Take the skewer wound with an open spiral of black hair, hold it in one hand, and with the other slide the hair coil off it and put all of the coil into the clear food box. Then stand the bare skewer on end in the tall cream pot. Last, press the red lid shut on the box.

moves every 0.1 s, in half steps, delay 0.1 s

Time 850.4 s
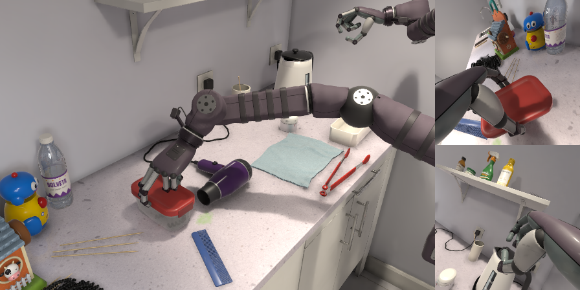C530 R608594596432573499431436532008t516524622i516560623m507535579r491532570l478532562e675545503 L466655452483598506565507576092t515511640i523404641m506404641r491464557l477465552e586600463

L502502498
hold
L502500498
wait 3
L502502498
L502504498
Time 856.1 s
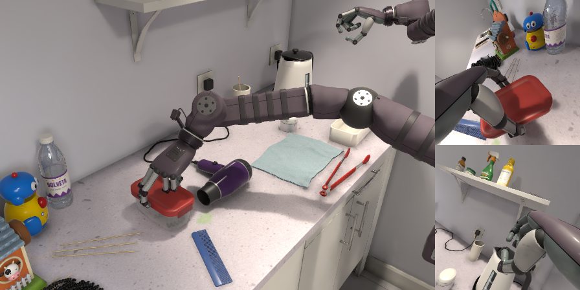C530 R608594596432573499431436532008t516524622i516560623m507535579r491532570l478532562e675545503 L465655452482598505565508576092t515512640i523404641m506404640r491464557l477465552e586601464

L502508500t501479502i500511500m500511499
Lt501478502i500512500m500512499
L506504502
L504504502
L504504500t501479503i499511501m500511500
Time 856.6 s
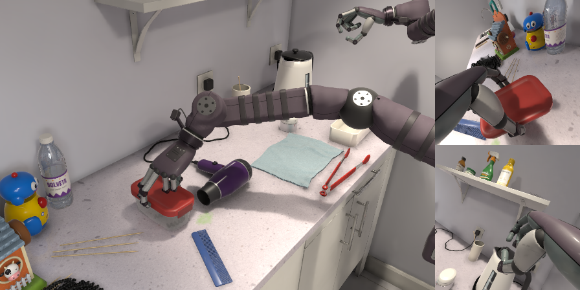C530 R608594596432573499431436532008t516524622i516560623m507535579r491532570l478532562e675545503 L465656452482598505565508576092t515512640i524405641m506405640r491464557l477465552e586601464

L502506500
L504508498t501480502
Lt501478502i499512500m499512500
L504508500t501476502i499513500m499513499
L506504502
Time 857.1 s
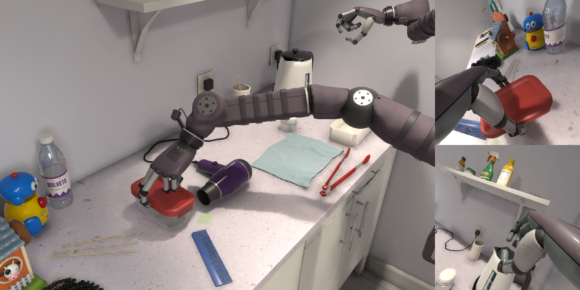C530 R609594596432573499431436532008t516524622i516560623m507535579r491532570l478532562e675545503 L466656452482598505565508576092t515511640i524404641m506404640r491464557l477465552e586601464

L506504500t500477502
L504506500t500478502
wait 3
L506504498
hold
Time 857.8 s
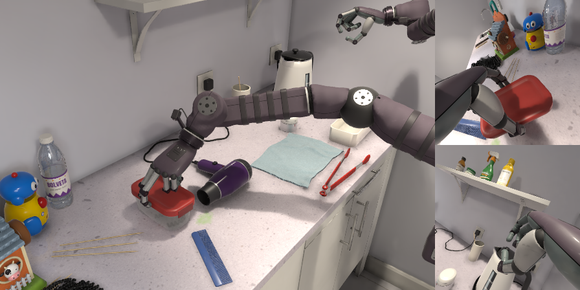C530 R608594596432573499431436532008t516524622i516560623m507535579r491532570l478532562e675545503 L466656452482598505565508576092t515512640i524405641m506404640r491464557l477465552e586601464

hold
Lt500479502i499512500m500512500
L502506500
L502508500
hold
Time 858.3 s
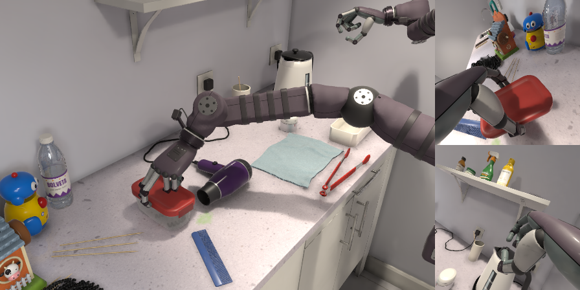C530 R608594596432573499431436532008t516524622i516560623m507535579r491532570l478532562e675545503 L466656452482598505565508576092t515512640i523405641m506404640r491464557l477465552e586601464

L506506496
L504504498t500480502i500511500
hold
L502506498
hold
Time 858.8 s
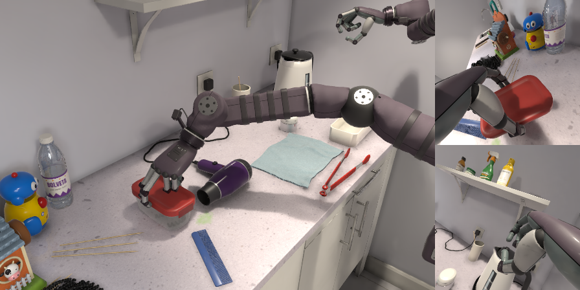C530 R608594596432573499431436532008t516524622i516560623m507535579r491532570l478532562e675545503 L466656452482598505565508576092t515512640i524405641m506405640r491464557l477465552e587601464

L502508498
L504508498
L504504496t501481503i499510501m499510500
L502504496
L502506496i499510500
Lt500479502i499511500m500511500
Lt500477502i499512500m500512499
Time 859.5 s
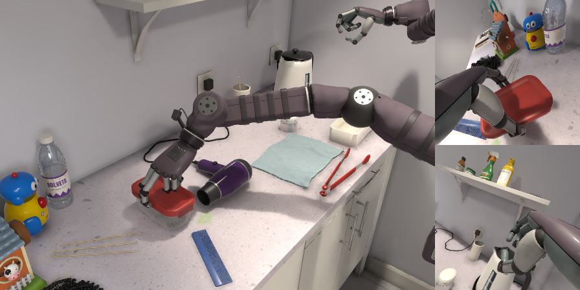C530 R608594596432573499431436532008t516524622i516560623m507535579r491532570l478532562e675545503 L466656452482598505565508576092t515512640i524405641m506405640r491464557l477465552e586600464

hold
L502504496
L502502494t500479502i499511500m499511500
L502504494
L502506496
hold
L504508498t500480502i499510500m500510500
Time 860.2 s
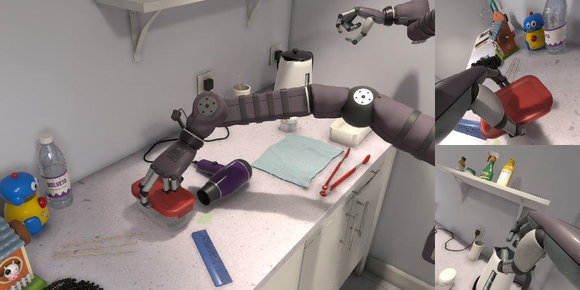C530 R608594596432573499431436532008t516524622i516560623m507535579r491532570l478532562e675545503 L466656452482598505565508576092t515512640i524405641m506405640r491464557l477465552e586600464

hold
L502508498
L500504496t500481502i499509500
Lt500482502
L502506498m499509500
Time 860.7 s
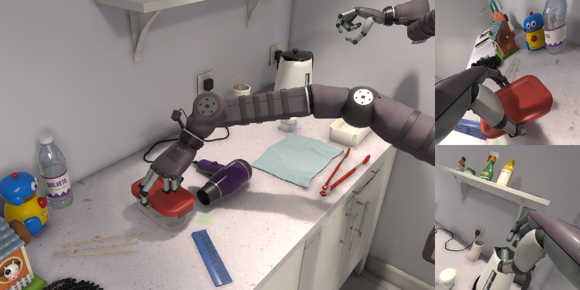C530 R609594596432573499431436532008t516524622i516560623m507535579r491532570l478532562e675545503 L466656452482598505565508576092t515512640i524405641m507405640r491464557l477465552e586601464

hold
L504500500
L504504498
L502510498
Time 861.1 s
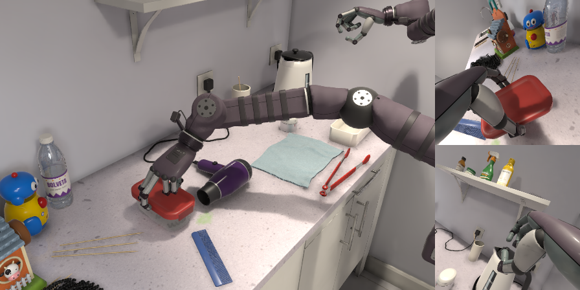C530 R608594596432573499431436532008t516524622i516560623m507535579r491532570l478532562e675545503 L466657451483598505565507576092t515512640i523405641m506405641r491464557l477465552e586601464

L502512498
L502514498
L502514498
L502516498502498498500
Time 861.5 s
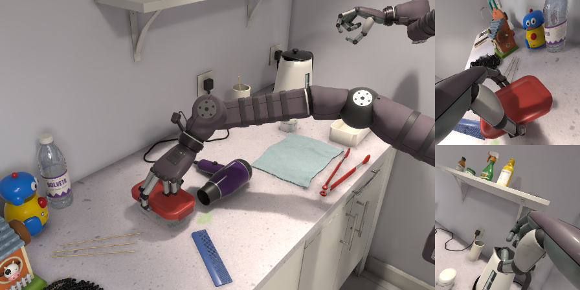C530 R609594596432573499431436532008t516524622i516560623m507535579r491532570l478532562e675545503 L466658451482598506565507576092t515512640i523405641m506405641r491464557l477465552e586601464

hold
L502514498502498496500
L502512498502500496500
hold
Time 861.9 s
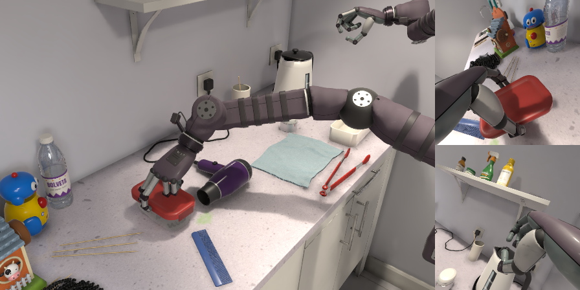C530 R609594596432573499431436532008t516524622i516560623m507535579r491532570l478532562e675545503 L466658452483598506564506576092t515512640i524405641m506404640r491464557l477465552e585601463

hold
L502498498500500500500
hold
hold
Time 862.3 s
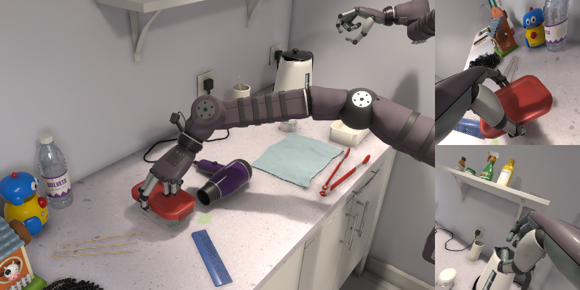C530 R609594596432573499431436532008t516524622i516560623m507535579r491532570l478532562e675545503 L466658451484598506565506576092t515512640i524405641m506405640r491464557l477465552e585601463

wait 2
Lt500491502i500505501m500505500
Lt500499500i500501500m500501500
Lt500502500i500498500m500498500
Lt500504500i500496500m500496500
Lt500508499i500491500m500490500r500501502l500501502
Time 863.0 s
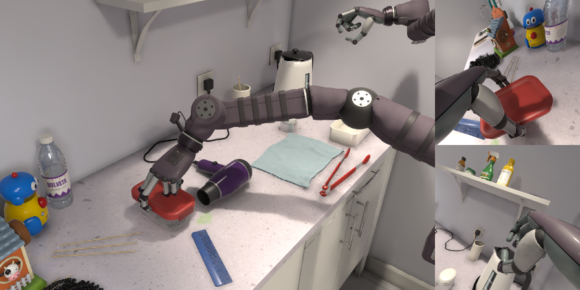C530 R608594596432573499431436532008t516524622i516560623m507535579r491532570l478532562e675545503 L466658451484598506565506576095t515514639i524403641m506403641r491464557l477465552e585601463

Lt500508499i500491500m500491500r500502506l500502505
Lt500504499r500502506l500502505
Lr500501507l500501506
Lr500502506l501501505
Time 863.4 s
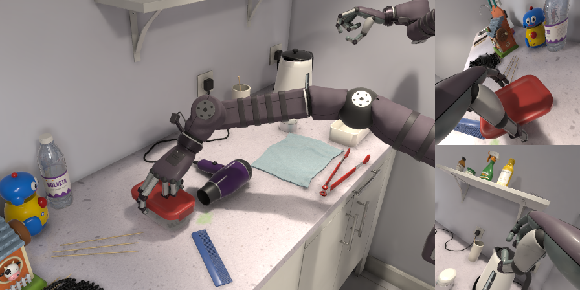C530 R608594596432573499431436532008t516524622i516560623m507535579r491532570l478532562e675545503 L466658451484598506565506576113t515522638i524394641m506394641r491466563l477466557e585601463

Lr500502505l501502504
Lr500501503
Ll500501501
Lr500500501
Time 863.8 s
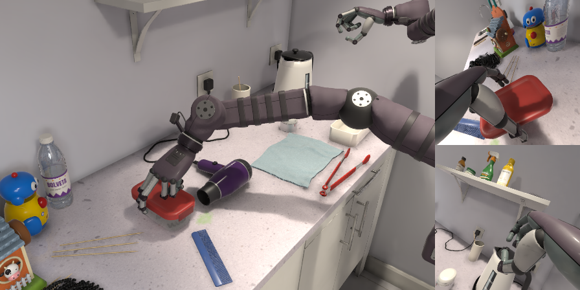C530 R608594596432573499431436532008t516524622i516560623m507535579r491532570l478532562e675545503 L466658451484598506565506576113t515522638i524393641m506393641r491468570l478469562e585601463

hold
L502490500
L502474500
L502456498
L502444498
L504436496500502502500
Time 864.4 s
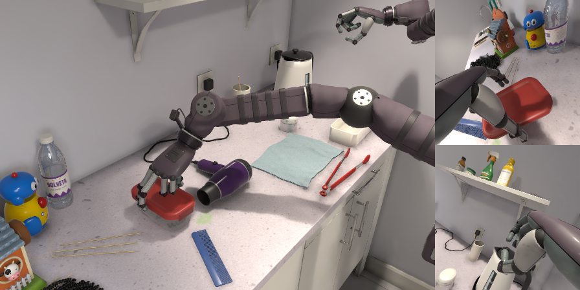C530 R608594596432573499431436532008t516524622i516560623m507535579r491532570l478532562e675545503 L465655452484598506565506576113t515522638i524393641m506393641r491468570l478469562e585599462

L511428493500508506500
L519424483499516512500
L528424472499526518500
L537432457498536524500
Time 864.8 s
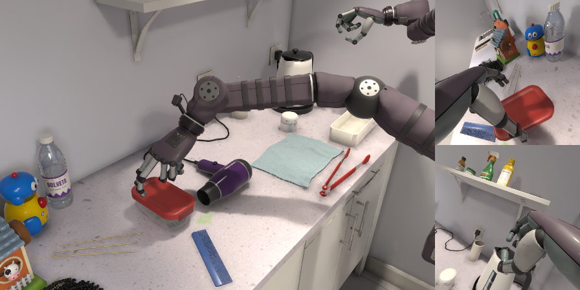C530 R608594596432573499431436532008t516524622i516560623m507535579r491532570l478532562e675545503 L466643451481598507568508573113t515522638i524393641m506393641r491468570l478469562e589592463

L542442445498542528500
L547448437498546530500
L547454435498548532500
L547458437498546530500
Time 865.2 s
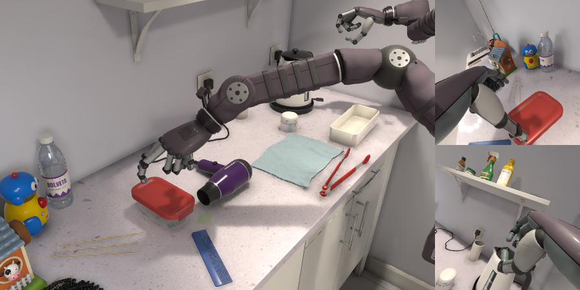C530 R608594596432573499431436532008t516524622i516560623m507535579r491532570l478532562e675545503 L472632443468594512581520555113t515522638i524393641m506393641r491468570l478469562e601573463

L545462441498544530500
L540464447500540526500
L536468453500536524500
L529470460500532520500
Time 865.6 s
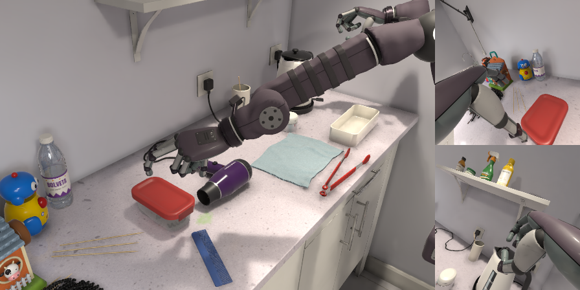C530 R608594596432573499431436532008t516524622i516560623m507535579r491532570l478532562e675545503 L479625433457588521588535532113t515522638i524393641m506393641r491468570l478469562e609551441

L527472466501528518500
L520476473501522514500
L513484483
L507490492500506504500
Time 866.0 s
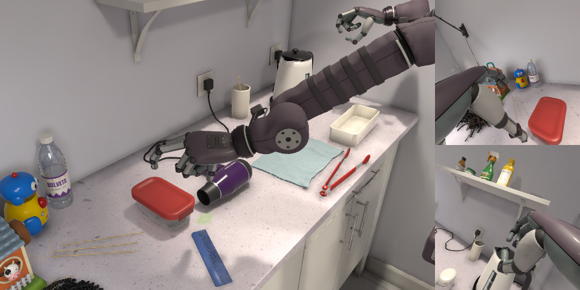C530 R608594595432573499431436532008t516524622i516560623m507535579r491532570l478532562e675545503 L483621427452583529588545517113t515522638i524393641m506393641r491468570l478469562e612543416

hold
hold
L504498500
hold
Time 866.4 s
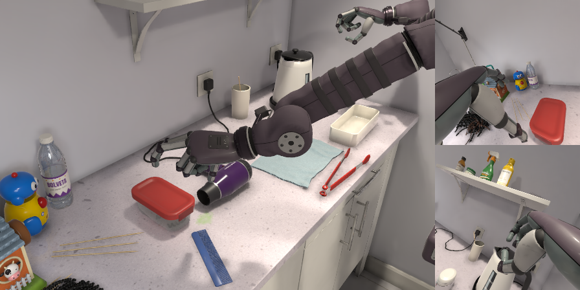C530 R608594596432573499431436532008t516524622i516560623m507535579r491532570l478532562e675545503 L483620426451582530587547514113t515522638i524393641m506393641r491468570l478469562e612542412

hold
hold
hold
hold
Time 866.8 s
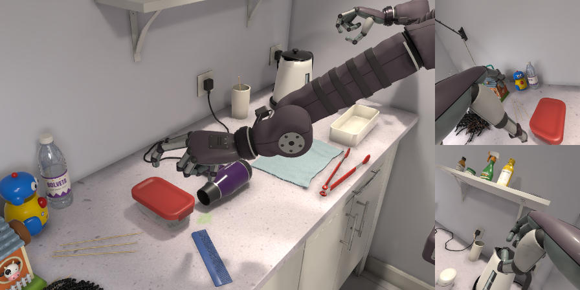C530 R608594595432573499431436532008t516524622i516560623m507535579r491532570l478532562e675545503 L483620426451582530587547515113t515522638i524393641m506393641r491468570l478469562e612542412

hold
hold
hold
hold
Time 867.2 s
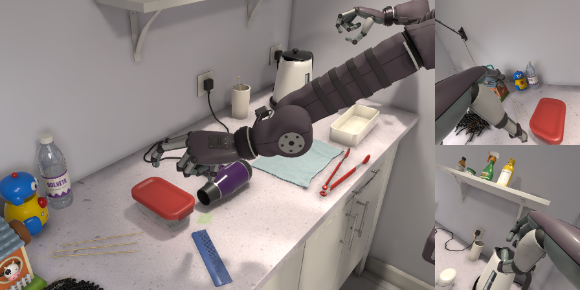C530 R608594595432573499431436532008t516524622i516560623m507535579r491532570l478532562e675545503 L483620426451582530587547515113t515522638i524393641m506393641r491468570l478469562e612542412

done
